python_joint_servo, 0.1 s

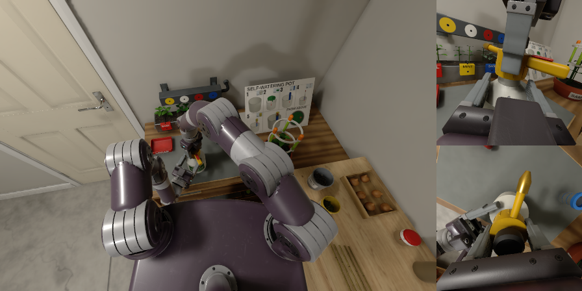R joints -39 62 12 69 0 37 167, 439 123 180, -1 0 -100, 80 -61 0, 62. L joints 13 80 75 37 -40 -106 -8, 424 133 137, 90 -42 12, -42 -91 0, 73. Torso joints 889. Base. Camera 7 1 950, 52 0 -86, 1 -100 0
right.servo_j([-0.687, 1.081, 0.205, 1.211, 0.001, 0.652, 2.909])
right.gripper.move(0.062)
left.servo_j([0.228, 1.388, 1.314, 0.653, -0.694, -1.854, -0.139])
left.gripper.move(0.073)
torso.move(0.889)
base.move(0.000, 0.000, 0.000)

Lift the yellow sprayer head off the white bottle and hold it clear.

right.servo_j([-0.691, 1.078, 0.208, 1.210, -0.003, 0.652, 2.627])
right.gripper.move(0.051)
left.servo_j([0.227, 1.387, 1.312, 0.660, -0.687, -1.827, -0.134])
left.gripper.move(0.068)
